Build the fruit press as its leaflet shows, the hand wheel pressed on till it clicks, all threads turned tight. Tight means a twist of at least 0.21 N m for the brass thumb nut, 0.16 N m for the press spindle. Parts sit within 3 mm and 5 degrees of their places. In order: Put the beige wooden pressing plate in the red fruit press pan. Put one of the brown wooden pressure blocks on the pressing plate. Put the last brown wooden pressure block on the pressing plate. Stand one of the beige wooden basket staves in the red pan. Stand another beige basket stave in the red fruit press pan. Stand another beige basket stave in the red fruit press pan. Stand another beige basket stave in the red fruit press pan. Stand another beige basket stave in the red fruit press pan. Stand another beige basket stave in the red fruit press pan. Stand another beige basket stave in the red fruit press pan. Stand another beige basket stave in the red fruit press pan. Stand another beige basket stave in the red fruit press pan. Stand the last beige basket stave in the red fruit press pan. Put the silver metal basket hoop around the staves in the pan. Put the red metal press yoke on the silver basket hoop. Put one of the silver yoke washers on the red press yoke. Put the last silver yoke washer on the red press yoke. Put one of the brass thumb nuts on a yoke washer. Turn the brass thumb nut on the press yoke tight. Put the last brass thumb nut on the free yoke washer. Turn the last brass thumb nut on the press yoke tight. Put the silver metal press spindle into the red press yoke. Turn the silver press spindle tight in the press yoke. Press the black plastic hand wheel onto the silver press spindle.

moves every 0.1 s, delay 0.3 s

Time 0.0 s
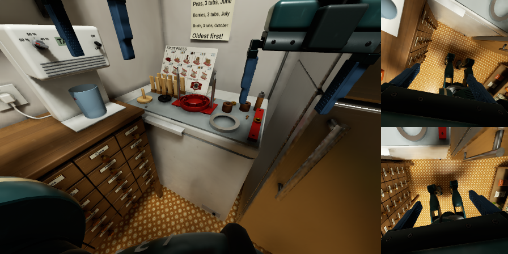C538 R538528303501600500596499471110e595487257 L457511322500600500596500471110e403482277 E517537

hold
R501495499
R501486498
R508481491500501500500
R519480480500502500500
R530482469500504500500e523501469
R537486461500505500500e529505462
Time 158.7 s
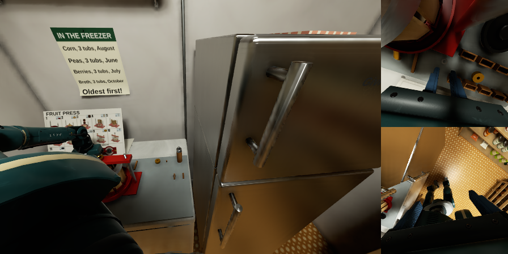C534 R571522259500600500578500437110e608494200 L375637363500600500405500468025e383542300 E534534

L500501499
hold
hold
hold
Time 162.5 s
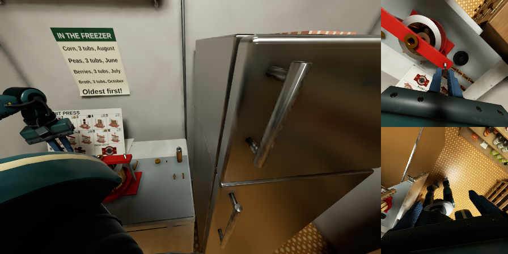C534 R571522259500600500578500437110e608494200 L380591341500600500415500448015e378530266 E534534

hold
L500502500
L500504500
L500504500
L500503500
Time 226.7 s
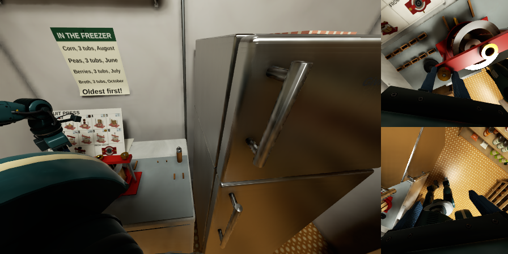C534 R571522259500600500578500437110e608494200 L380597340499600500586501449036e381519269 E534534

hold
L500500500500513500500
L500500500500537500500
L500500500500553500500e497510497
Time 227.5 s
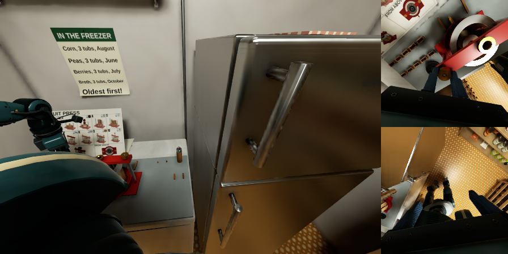C534 R571522259500600500578500437110e608494200 L380597340500600500566500425029e380521268 E534534

L500500500500558500500
L500500500500558501500e498508498
L500500500500559500500
L500500500500559500500e498508497
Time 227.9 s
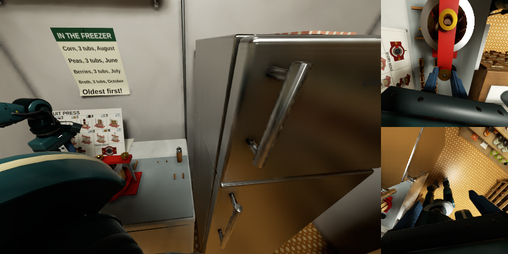C534 R571522259500600500578500437110e608494200 L380597340500600500473500404029e379525267 E534534

L500500500500559501500
L500500500500558500500
L500500500500558500500e499506499
L500500500500558501500
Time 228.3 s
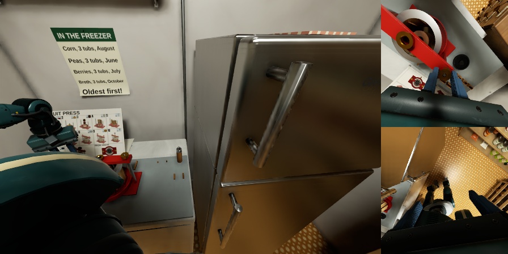C534 R571522259500600500578500437110e608494200 L380597340500600500408500461029e378529266 E534534

L500500500500559500500e499507498
L500500500500558500500
L500500500500558501500
L500500500500559501500e499505498
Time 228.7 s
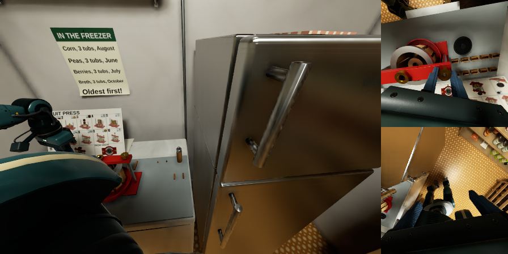C534 R571522259500600500578500437110e608494200 L380597340500600500411500546029e378531266 E534534

L500500500500559500500
L500500500500558500500e499506499
L500500500500559500500
L500500500500559500500
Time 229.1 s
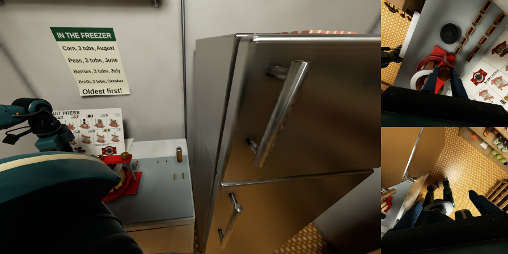C534 R571522259500600500578500437110e608494200 L380597340500600500470500595029e377532266 E534534

L500500500500558500500e500503500
L500500500500558500500
L500500500500558500500e499507499
L500500500500546500500
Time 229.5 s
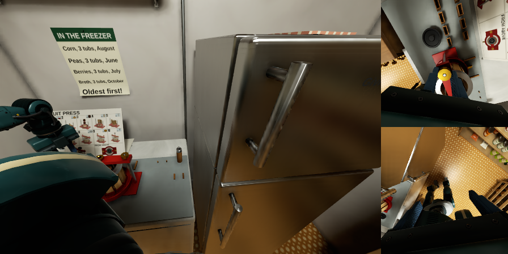C534 R571522259500600500578500437110e608494200 L380597340500600500564500577029e377535265 E534534

L500500500500522500500
hold
hold
hold
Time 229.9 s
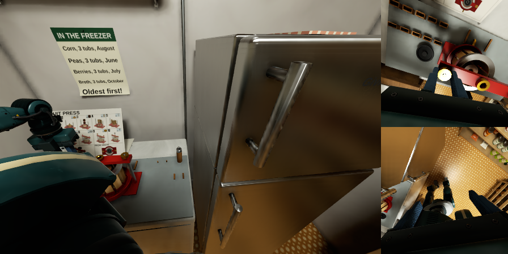C534 R571522259500600500578500437110e608494200 L380598340500600500599500515029e377536265 E534534

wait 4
L500501500500500500510
L500501500500500500507
hold
hold
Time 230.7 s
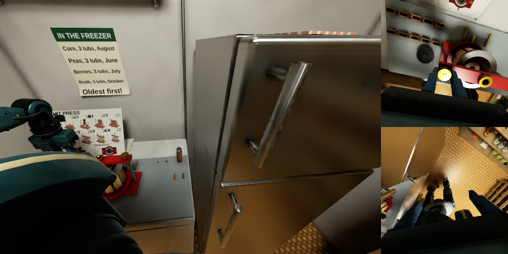C534 R571522259500600500578500437110e608494200 L380598340500600500599500514029e377536265 E534534

L500499500500487500500
L500499500500464500500
L500500500500448500500e500499499
L500500500500444500500
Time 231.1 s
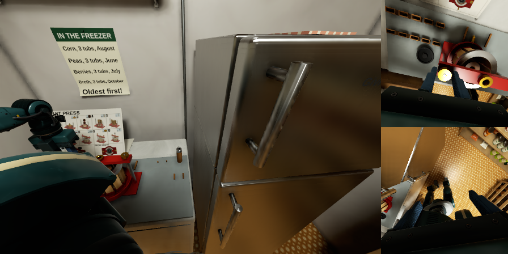C534 R571522259500600500578500437110e608494200 L380598340500600500598500521036e377536265 E534534

L500500500500444500500
L500500500500443500500e500498500
L500500500501442500500
L500501500501443500500
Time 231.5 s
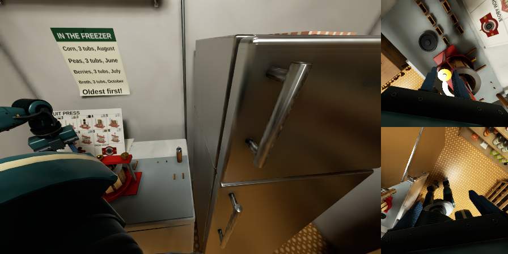C534 R571522259500600500578500437110e608494200 L380598340500600500552500586036e377534266 E534534

L500500500500443499500e501496501
L500500500500443499500
L500500500500443500500e501496501
L500500500500444500500
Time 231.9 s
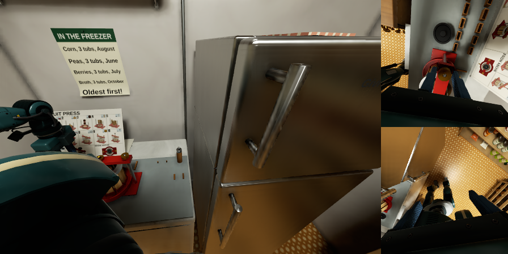C534 R571522259500600500578500437110e608494200 L380598340500600500468500595036e377533266 E534534

L500500500500443500500e500498499
L500500500500442500500
L500500500500443500500
L500500500500444500500e501494501
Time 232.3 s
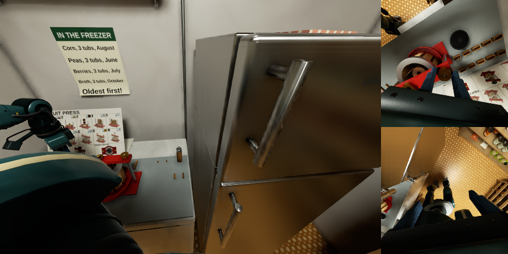C534 R571522259500600500578500437110e608494200 L380597340500600500412500547036e378531266 E534534

L500500500500443500500
L500500500500443500500e501495500
L500500500500443500500
L500500500500443500500e501495499
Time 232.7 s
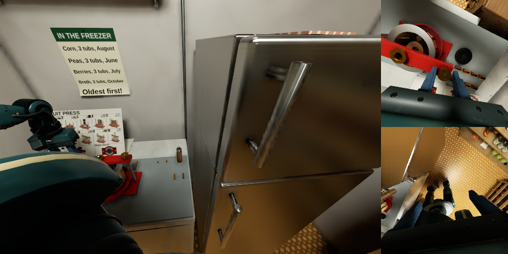C534 R571522259500600500578500437110e608494200 L380598340500600500412500453036e378528267 E534534

L500500500500443500500
L500500500500443500500
L500500500500443500500e502493501
L501500500500443500500
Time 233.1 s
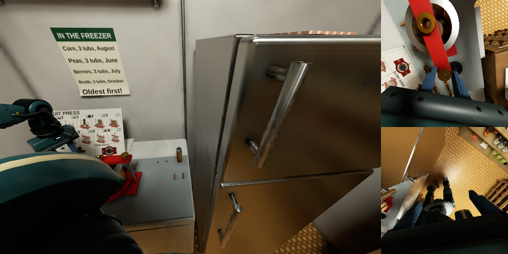C534 R571522259500600500578500437110e608494200 L380598340500600500479500402036e379526267 E534534

L501500500500443500500e502493502
L500500500500443500500
L500500500500452500500
L500500500500469500500e501496501
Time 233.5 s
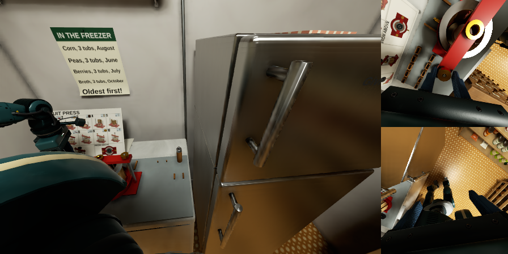C534 R571522259500600500578500437110e608494200 L380597340500600500561500420036e380522268 E534534

L500500500500483500464
hold
hold
hold
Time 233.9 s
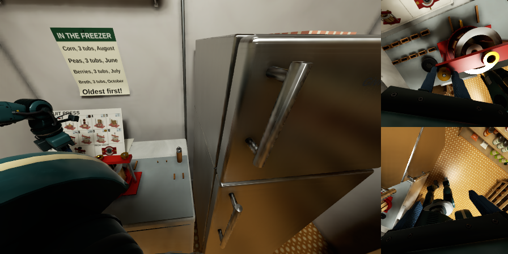C534 R571522259500600500578500437110e608494200 L380598340499600500592501462030e380520269 E534534

L500500500500514500500
L500500500500537500500
L500500500500553500500e497510497
L501500500500557500500
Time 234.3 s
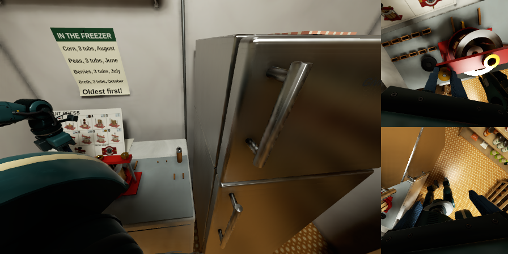C534 R571522259500600500578500437110e608494200 L380598340499600500592501460027e380520269 E534534

L501500500500558500500e497510497
L501500500500559500500
L500500500500558500500
L500500500500558500500e498509498
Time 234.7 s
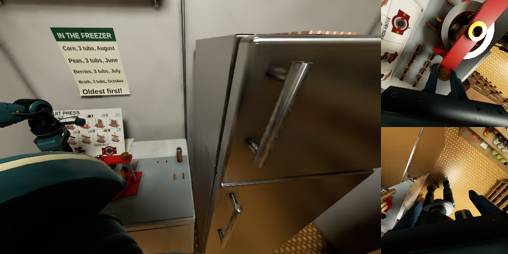C534 R571522259500600500578500437110e608494200 L380598340500600500526500403027e379524267 E534534

L500500500500558500500
L500500500500558500500
L500500500500558500500e499506499
L500500500500559501500
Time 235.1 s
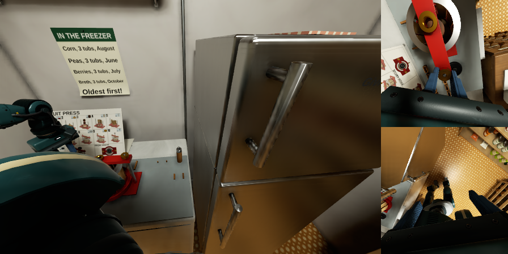C534 R571522259500600500578500437110e608494200 L380598340500600500442500418027e378527267 E534534

L500500500500558501500e498509497
L500500500500558501500
L500500500500559501500
L500500500500558501500e499506498
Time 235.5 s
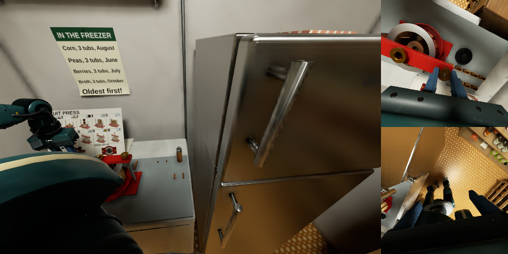C534 R571522259500600500578500437110e608494200 L380598340500600500400500493027e378530266 E534534

L500500500500558501500
L500500500500558501500
L500500500501558501500e500503499
L500500500501558501500
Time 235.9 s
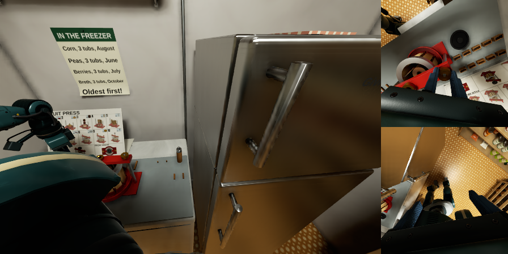C534 R571522259500600500578500437110e608494200 L380598340500600500432500573027e377532266 E534534

L500500500500559500500e499506498
L500500500500558500500
L500500500500558500500e499505498
L500500500500558500500
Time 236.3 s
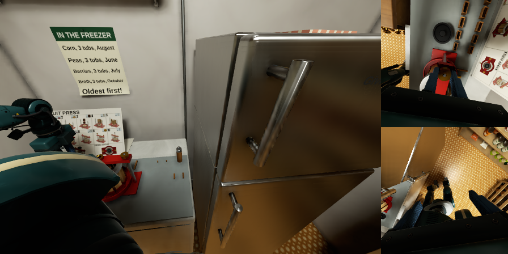C534 R571522259500600500578500437110e608494200 L380598340500600500514500599027e377534266 E534534

L500500500500559500500
L500500500500558500500e500503500
L500500500500545500500
L500500500500522500500
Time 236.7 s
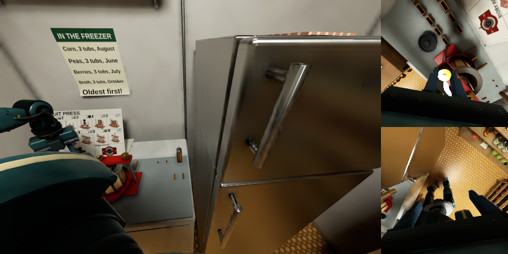C534 R571522259500600500578500437110e608494200 L380598340500600500579500562027e377536266 E534534

hold
hold
L500500500500500500510
L500500500500500500509
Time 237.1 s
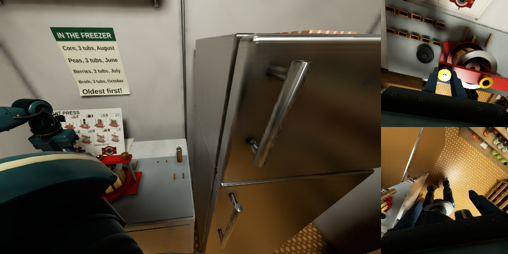C534 R571522259500600500578500437110e608494200 L380598340500600500599500514027e377536265 E534534

hold
hold
L500500500500496500500
L500500500500477500500e500500499
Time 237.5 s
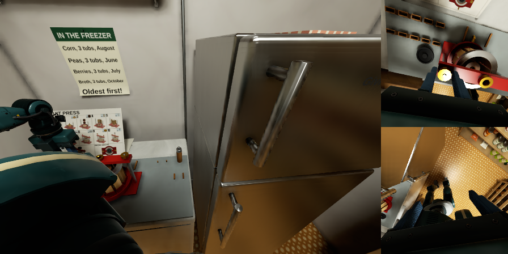C534 R571522259500600500578500437110e608494200 L380598340500600500599500514036e377535265 E534534

L500500500501456500500
L500500500501447500500e500500500
L500500500500446500500
L500500500500445499500
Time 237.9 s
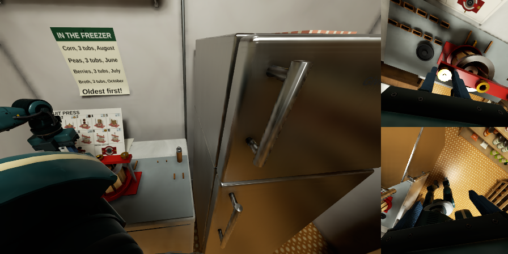C534 R571522259500600500578500437110e608494200 L380598340500600501588500547036e377535265 E534534

L500500500500445499500e500498500
L500500500500445500500
L500500500500445500500
L500500500500445500500e501496501
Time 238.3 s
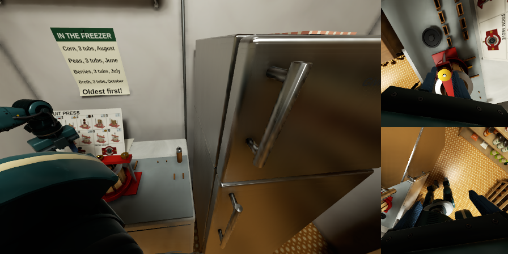C534 R571522259500600500578500437110e608494200 L380598340500600500525500597036e377535265 E534534

L500500500500445500500
L500500500500446500500e500499499
L500499500501445500500
L500500500501446500500
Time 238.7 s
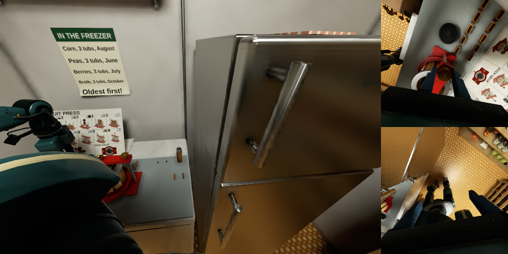C534 R571522259500600500578500437110e608494200 L380598340500600500445500584036e378532266 E534534

L500500500500445500500e501495501
L500500500500445499500
L500500500500445499500e501496501
L500500500500445500500
